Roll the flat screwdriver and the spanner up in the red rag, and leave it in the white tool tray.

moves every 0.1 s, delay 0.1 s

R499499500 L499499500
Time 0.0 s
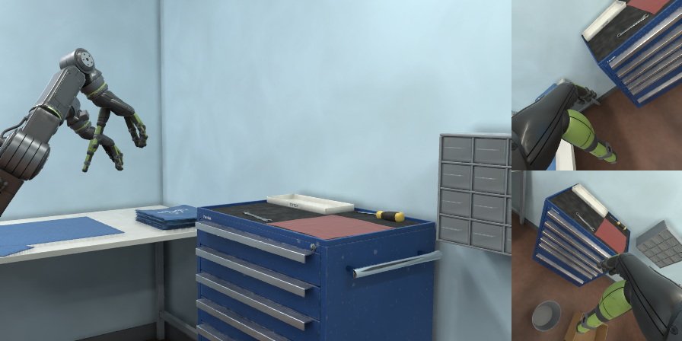C505 R406517623500600500582500557096t515488623i521606624m504606625r487607622l472604602e372520554 L372542715500600500418500443096t515512623i521394624m504394625r487393622l472396602e290534723

R499497500 L499497500
R498493500e500495500 L499494499e500495500
R498488500e500489499 L498488499e499489501
R498483500e500484498 L498483500e499484501
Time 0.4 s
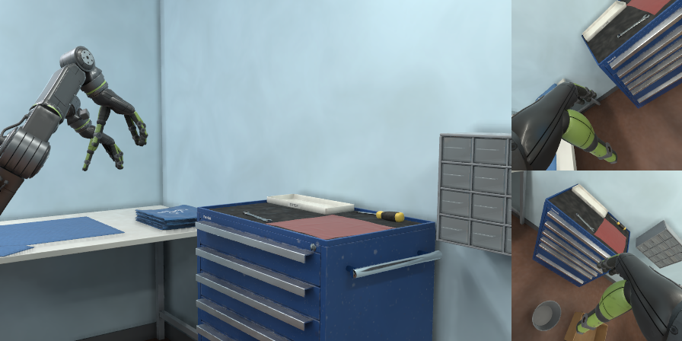C505 R406516623499600500582500557096t515488623i521606624m504606625r487607622l472604602e372519555 L373541715500600500418500443096t515512623i521394624m504394625r487393622l472396602e290533723

R498479499e500481500 L498479500e500480500
R499475499e499478502 L499475500e501478498
R499474500e499477503 L499474500e501478498
R498475500e499478502 L499476500e501478499
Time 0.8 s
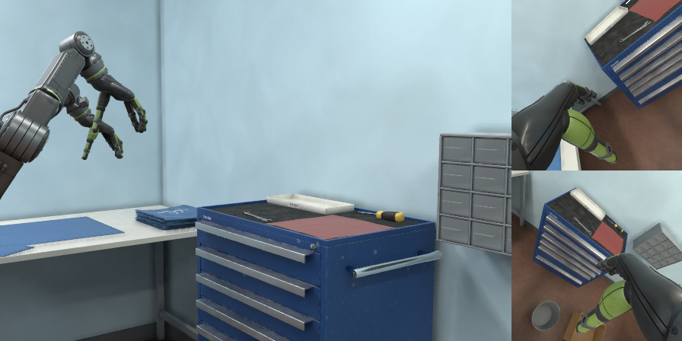C505 R406506623499600500582500557096t515488623i521606624m504606625r487607622l472604602e372511555 L373531715500600500418500443096t515512623i521394624m504394625r487393622l472396602e290524722

R498478500e500479500 L498478499e500479500
R498479500e500480499 L498478499e500479500
R499478499e500480500 L499478500e500479500
R499479499e500480499 L499480500e500480501
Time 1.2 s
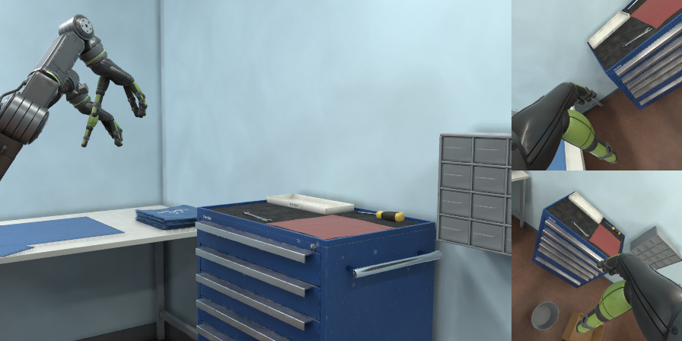C505 R406497623499600500582500557096t515488623i521606624m504606625r487607622l472604602e372501556 L372521715500600500418500443096t515512623i521394624m504394625r487393622l472396602e291515722

R498479500e500480499 L499480500e500480501
R498478500e500479500 L498478500e500479500
R498478500e500479501 L498477500e500479500
R498478500e500479501 L498478499e500479500
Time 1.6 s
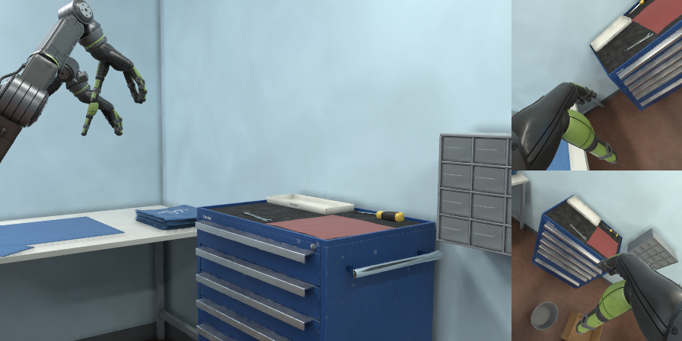C505 R406487623499600500582500557096t515488623i521606624m504606625r487607622l472604602e372492555 L372512715500600500418500443096t515512623i521394624m504394625r487393622l472396602e291506722

R499478500e500480500 L499479500e500480500
R499479500e500480500 L499479500e500480500
R499480500e501481499 L499480500e500481501
R498478499e501480500 L498478499e500480500
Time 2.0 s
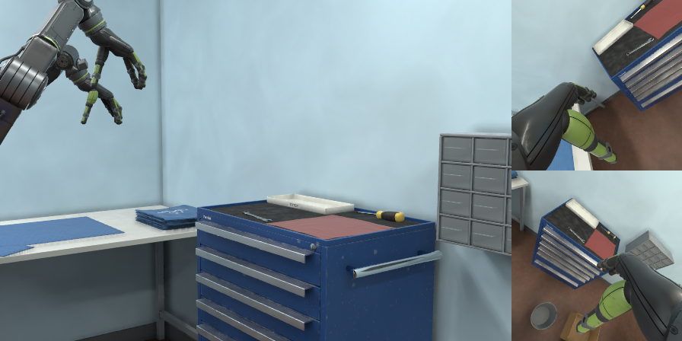C505 R406478623499600500582500557096t515488623i521606624m504606625r487607622l472604602e372483556 L373503715500600500418500443096t515512623i521394624m504394625r487393622l472396602e290496722

R498479499e500480500 L498479500e500480500
R498480500e500480500 L498480500e500481500
R498480500e501480500 L498480500e500481501
R498482500e502481498 L499482500e500481502
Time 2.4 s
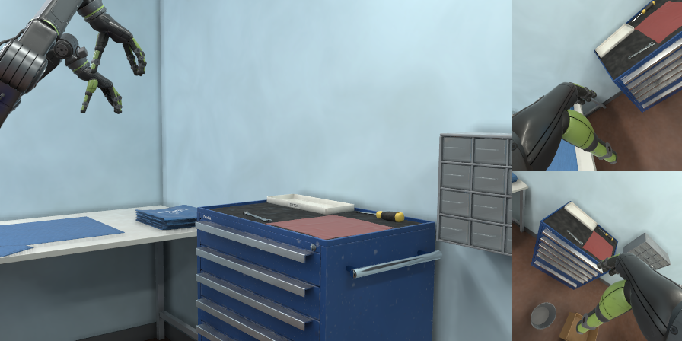C505 R406469623499600500582500557096t515488623i521606624m504606625r487607622l472604602e372474555 L372494715500600500418500443096t515512623i521394624m504394625r487393622l472396602e290488722

R499487500e502485496 L499487500e499485503
R499493500e501491498 L499493500e500492502
hold
R498498499 L498498499
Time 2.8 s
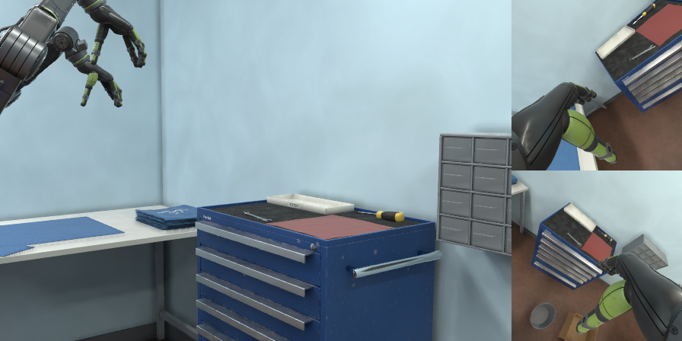C505 R406465623499600500582500557096t515488623i521606624m504606625r487607622l472604602e372468554 L373490715500600500418500443096t515512623i521394624m504394625r487393622l472396602e290481723

hold
hold
hold
B501500500
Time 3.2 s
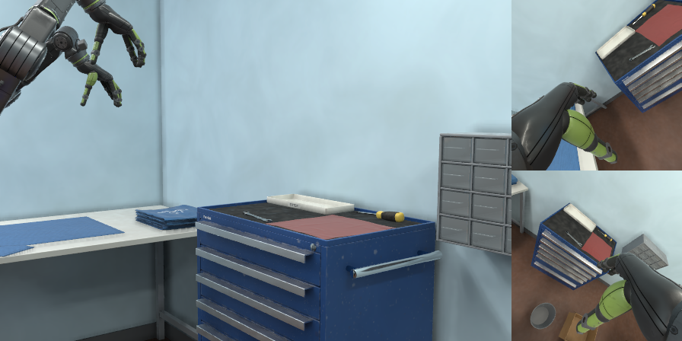C505 R406465623500600500582500557096t515488623i521606624m504606625r487607622l472604602e372468554 L372490715500600500418500443096t515512623i521394624m504394625r487393622l472396602e290481723

B506501500
B513502500
B520504500
B527505500
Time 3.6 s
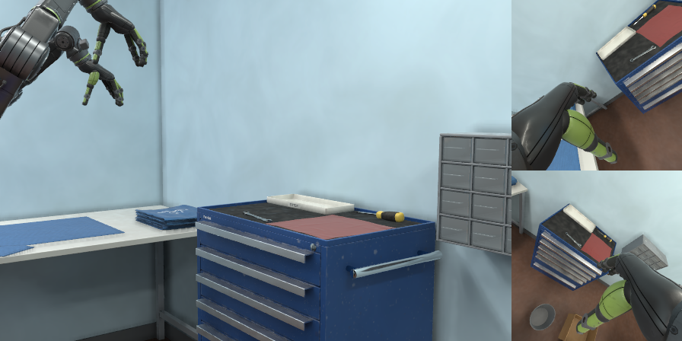C505 R407465625500600501582500557096t515488623i521606624m504606625r487607622l472604602e374468556 L374489717500600500418500443096t515512623i521394624m504394625r487393622l472396602e292481725

B534506500
B539506500
B544507500
B548508500
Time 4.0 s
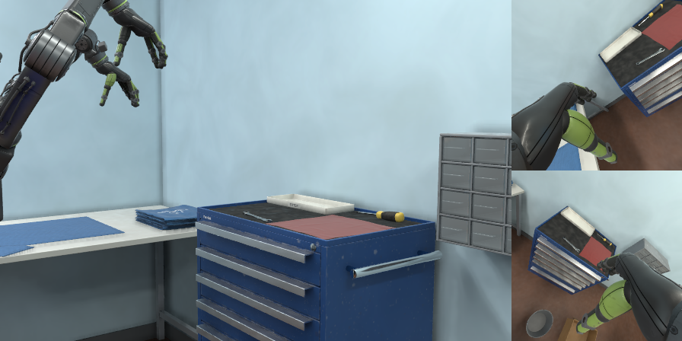C505 R419465637500600500582500557096t515488623i521606624m504606625r487607622l472604602e384468566 L386490729500600500418500443096t515512623i521394624m504394625r487393622l472396602e302481735

B551509499
B554509499
B556509500
B557509500
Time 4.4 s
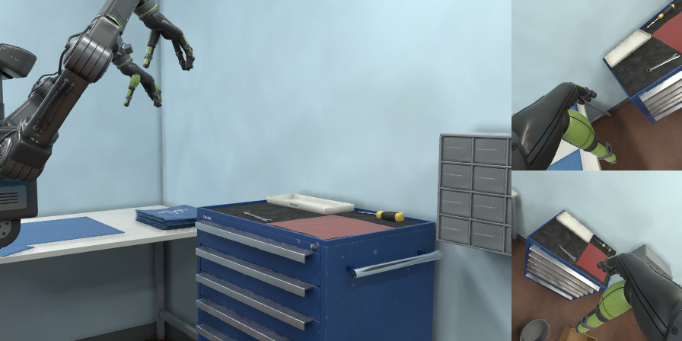C505 R436465653500600500582500557096t515488623i521606624m504606625r487607622l472604602e400468582 L403490745500600500418500443096t515512623i521394624m504394625r487393622l472396602e319481751

B556510500
B555510500
B554509500
B551508500
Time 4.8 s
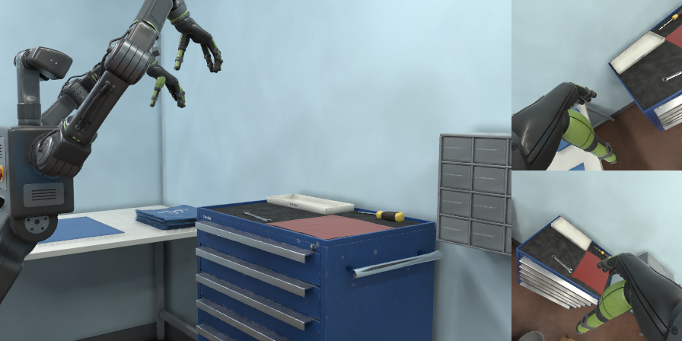C505 R454465671499600500582500557096t515488623i521606624m504606625r487607622l472604602e418468600 L421490763500600500418500443096t515512623i521394624m504394625r487393622l472396602e336481769

B547508500
B542507500
B537506499
B531505500
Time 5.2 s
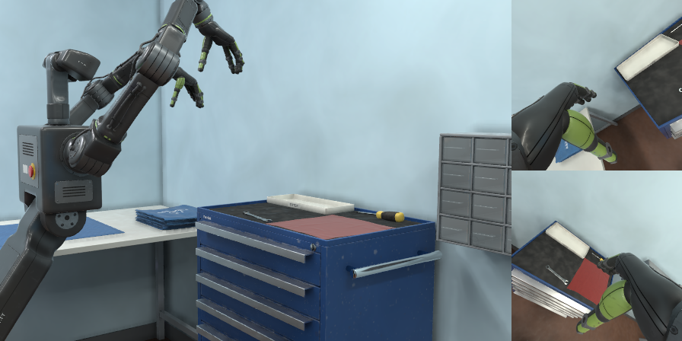C505 R469465686499600500582500557096t515488623i521606624m504606625r487607622l472604602e433468614 L436490777500600500418500443096t515512623i521394624m504394625r487393622l472396602e351481784

B525504500
B519503500
B512502500
B505501500
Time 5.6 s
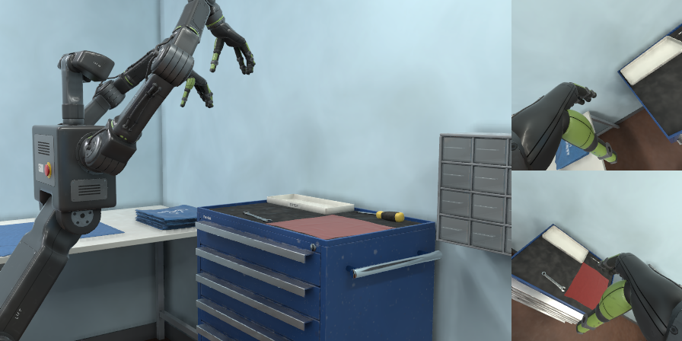C505 R476465693499600500582500557096t515488623i521606624m504606625r487607622l472604602e441468622 L443490784500600500418500443096t515512623i521394624m504394625r487393622l472396602e360481792

B506499499
B516497499
B529495498
B539493497
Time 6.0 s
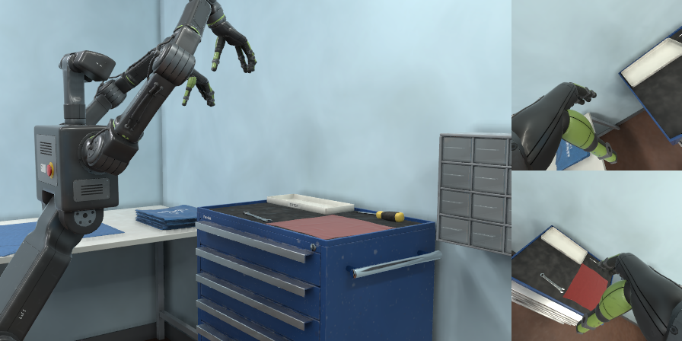C505 R478464693500600501582499557096t515488623i521606624m504606625r487607622l472604602e445468625 L445489785501600500418501443096t515512623i521394624m504394625r487393622l472396602e364481794

B545492497
B548491497
B548491497
B544492497
